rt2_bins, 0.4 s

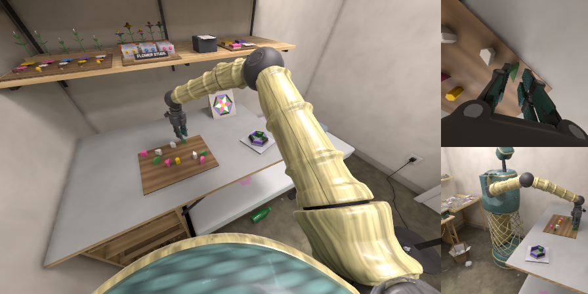R 867 94 77, 0 0 -100, 68 -74 0, 25. Base. Head -10 44. Camera 131 -15 653, 71 -13 -70, -18 -98 0

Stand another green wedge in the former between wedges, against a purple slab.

0 128 129 125 128 128 128 198 128 128 128 128 128
